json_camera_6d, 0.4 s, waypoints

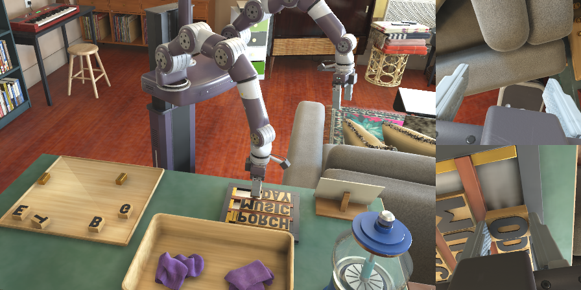R 137 149 1333, -2 81 58, 19 -57 80, 49. L 489 -173 1481, 9 89 45, -64 40 -66, 94. Base. Camera 895, 3 -84 -54
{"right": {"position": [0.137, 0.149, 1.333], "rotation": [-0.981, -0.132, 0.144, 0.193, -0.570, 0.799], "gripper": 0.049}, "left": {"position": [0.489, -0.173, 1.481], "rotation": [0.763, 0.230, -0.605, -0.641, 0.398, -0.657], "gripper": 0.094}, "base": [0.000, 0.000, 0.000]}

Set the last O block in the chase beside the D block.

{"right": {"position": [0.139, 0.162, 1.340], "rotation": [-0.981, -0.126, 0.148, 0.193, -0.539, 0.820], "gripper": 0.040}, "left": {"position": [0.489, -0.172, 1.481], "rotation": [0.762, 0.229, -0.605, -0.641, 0.398, -0.656], "gripper": 0.094}, "base": [0.000, 0.000, 0.000]}
